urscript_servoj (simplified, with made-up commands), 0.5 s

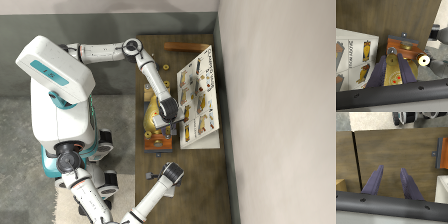R joints 91 69 -83 108 -82 100 59, 399 -339 178, -10 4 -99, 33 94 0, 46. L joints 98 -4 -93 70 -81 90 -5, 454 -84 179, 0 0 -100, -98 -19 0, 31. Torso joints 351. Base. Camera 317 -699 1769, 9 41 -91, 98 -18 2
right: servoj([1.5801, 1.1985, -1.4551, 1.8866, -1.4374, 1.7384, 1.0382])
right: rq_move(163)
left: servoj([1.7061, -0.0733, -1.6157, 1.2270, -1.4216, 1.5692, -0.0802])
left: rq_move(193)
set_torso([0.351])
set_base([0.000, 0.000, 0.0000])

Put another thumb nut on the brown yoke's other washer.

right: servoj([1.5798, 1.1986, -1.4550, 1.8858, -1.4372, 1.7377, 1.0374])
left: servoj([1.6798, -0.1007, -1.6338, 1.2031, -1.4410, 1.5440, -0.0792])
left: rq_move(213)
